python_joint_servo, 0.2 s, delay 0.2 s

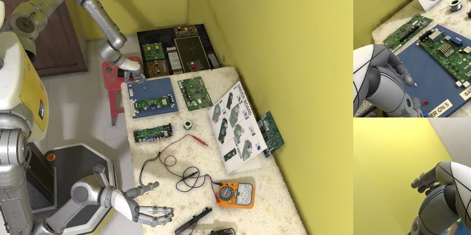R joints -14 27 3 142 -34 -54 117, 482 -441 393, 98 9 -18, 15 -92 36, 104, tips 9 -10 133, 25 112 135, 7 113 135, -11 113 131. L joints 50 77 -82 120 -153 40 -101, 484 286 63, 0 -10 -100, -99 16 -1, 12, tips 16 -31 122, 18 -71 124, 7 -46 80, -11 -44 71. Torso joints 663. Base. Camera 437 -728 1279, 14 53 -84, 97 -22 3
right.servo_j([-0.236, 0.471, 0.052, 2.480, -0.591, -0.942, 2.034])
right.gripper.move(0.104)
right.move_thumb(0.009, -0.010, 0.133)
right.move_index(0.025, 0.112, 0.135)
right.move_middle(0.007, 0.113, 0.135)
right.move_ring(-0.011, 0.113, 0.131)
left.servo_j([0.871, 1.336, -1.432, 2.089, -2.678, 0.698, -1.759])
left.gripper.move(0.012)
left.move_thumb(0.016, -0.031, 0.122)
left.move_index(0.018, -0.071, 0.124)
left.move_middle(0.007, -0.046, 0.080)
left.move_ring(-0.011, -0.044, 0.071)
torso.move(0.663)
base.move(0.000, 0.000, 0.000)

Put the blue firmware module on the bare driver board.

right.servo_j([-0.234, 0.471, 0.051, 2.479, -0.592, -0.944, 2.033])
left.servo_j([0.835, 1.438, -1.460, 2.122, -2.690, 0.589, -1.796])
left.move_thumb(0.017, -0.030, 0.123)
left.move_index(0.018, -0.070, 0.124)
left.move_middle(0.007, -0.047, 0.080)
